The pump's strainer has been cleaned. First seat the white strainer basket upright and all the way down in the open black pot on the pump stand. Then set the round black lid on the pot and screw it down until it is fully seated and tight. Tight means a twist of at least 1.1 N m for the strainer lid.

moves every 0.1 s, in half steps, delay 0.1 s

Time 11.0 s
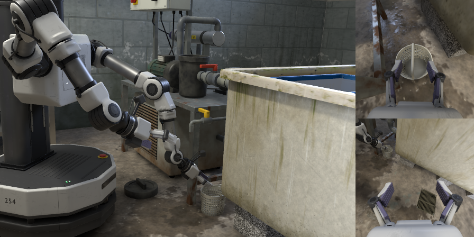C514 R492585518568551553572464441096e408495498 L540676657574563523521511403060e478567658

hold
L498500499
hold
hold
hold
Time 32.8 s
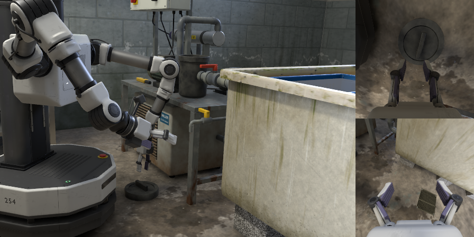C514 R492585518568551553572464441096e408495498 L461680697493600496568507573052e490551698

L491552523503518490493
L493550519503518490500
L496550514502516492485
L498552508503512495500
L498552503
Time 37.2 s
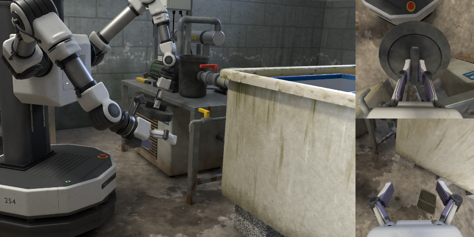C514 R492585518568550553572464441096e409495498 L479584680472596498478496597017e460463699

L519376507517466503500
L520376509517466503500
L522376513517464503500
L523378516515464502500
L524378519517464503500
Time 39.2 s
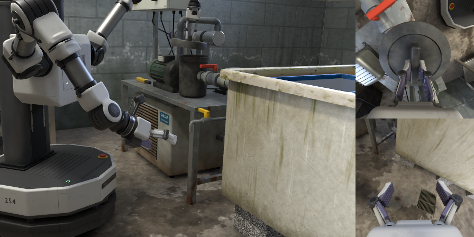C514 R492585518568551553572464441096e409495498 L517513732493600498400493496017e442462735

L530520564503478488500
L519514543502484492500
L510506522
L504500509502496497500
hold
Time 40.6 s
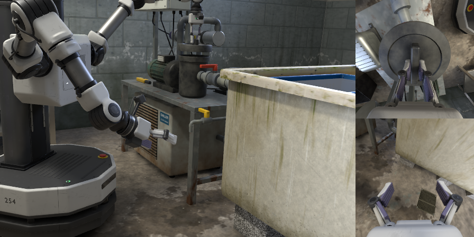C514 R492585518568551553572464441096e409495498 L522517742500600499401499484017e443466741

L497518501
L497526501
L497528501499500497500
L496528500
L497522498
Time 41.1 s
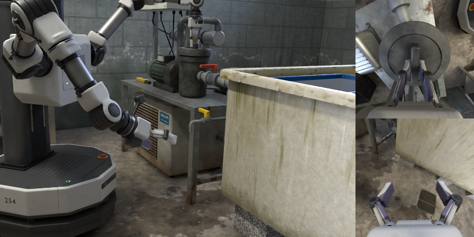C514 R492585518568551553572464441096e409495498 L522523742500600498401500484017e442468744

L498514499
L498510499
hold
hold
hold
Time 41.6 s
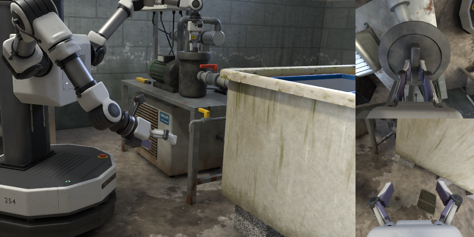C514 R492585518568551553572464441096e409495498 L522526742501600499401500484017e443468744

L499502502500510500500
L497504501500524500500
L497504501498548499500
L496504502498576499500
L496504502499598497500
L496504502499604497500
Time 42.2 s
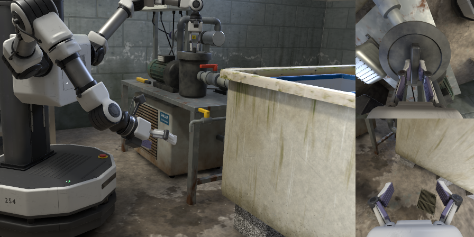C514 R492585518568551553572464441096e409495498 L522527742500600499402500521017e443468744

L496504502499604497500
L496504502501606498500
L496504502501602498500
L496504502501594498500
L496504502499580497500
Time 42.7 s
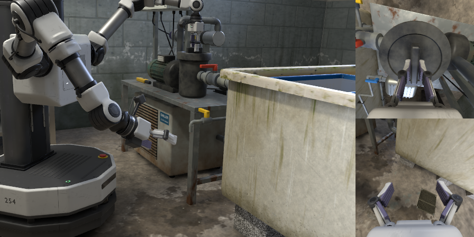C514 R492585518568551553572464441096e408495498 L522527742500600498451501587017e443468744

L496504502499564497500
L495504504501554498500
L495504504501550498500
L494504503501546498500
L494506503501536498500
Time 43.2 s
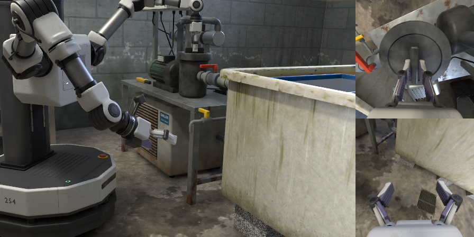C514 R492586518568551553572464441096e408495498 L522527742500600498493502600019e443468745

L494506503500528500500
L495506504500526500500
L495506504500526500500
L499498502500498500500
hold
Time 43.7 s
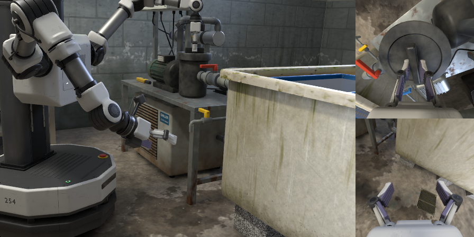C514 R492586518568551553572464441096e409495498 L522527741501600498507502600022e443468745

hold
hold
L498498503
L497498501500500500500
hold
hold
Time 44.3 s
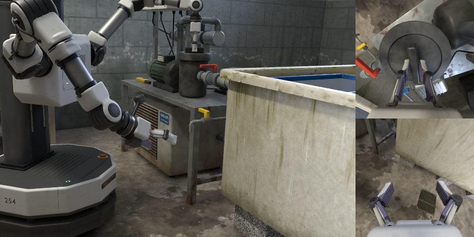C514 R492585518568551553572464441096e408495498 L522527741501600499501501600021e443468745

hold
L499498502500502500534
hold
hold
L497498501498500499500
hold
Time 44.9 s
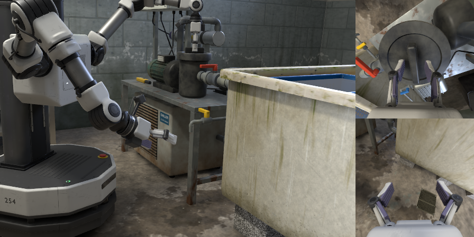C514 R492585518568551553572464441096e409495498 L522527742501600499501501600055e443468745

L497496501500498500500
L498492499502502501500
L498482499502504501500
L498468499502504501500
L499452497503502502503
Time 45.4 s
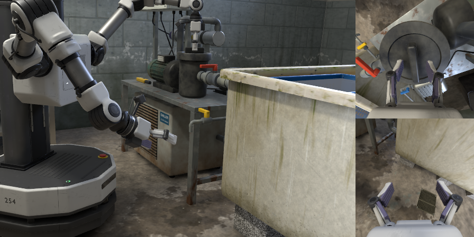C514 R492585518568551553572464441096e409495498 L522525742500600499502501600055e443467743

L499442486511500502503
L498438471519500504500
L499442455528500503500
L498448443536500502500
L498454436542500499500
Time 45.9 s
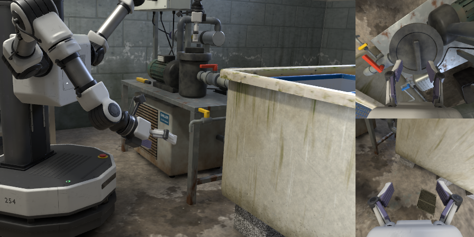C514 R492585518568551553572464441096e409495498 L522512735498599513503487599058e444459729

L498454432546500501500
L499456430546500501503
L499456430544500500500
L498460436540500498500
L497466445535500500500
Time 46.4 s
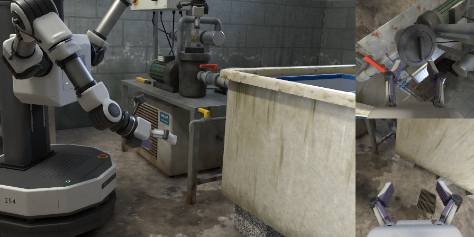C514 R492585518568551553572464441096e409495498 L522502720498589546503454589061e445453707

L498476460525500501500
L499484474518500501500
L498492487
hold
L499498502
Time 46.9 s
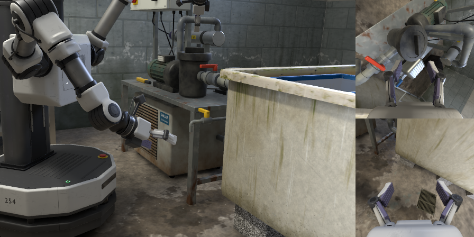C514 R492585518568551553572464441096e408495498 L522497711497578563503437578061e446452693

hold
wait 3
L498500503
L497500505
hold
hold
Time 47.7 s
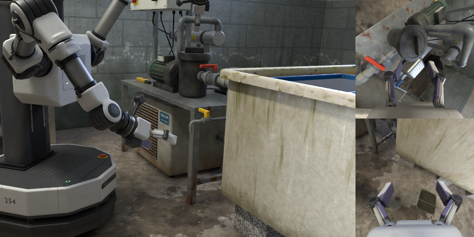C514 R492585518568551553572464441096e408495498 L522497711498578563503437578061e446452693

hold
hold
hold
hold
hold
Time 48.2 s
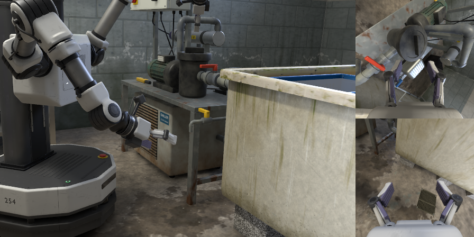C514 R492585518568551553572464441096e408495498 L522497711498578563503437578061e446452693

hold
hold
hold
hold
hold
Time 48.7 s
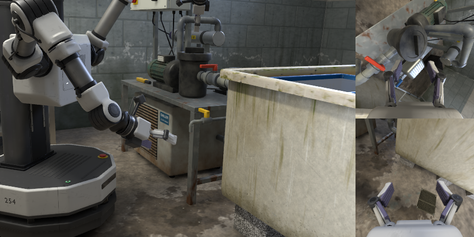C514 R492585518568551553572464441096e408495498 L522497711498578563503437578061e446452693

done
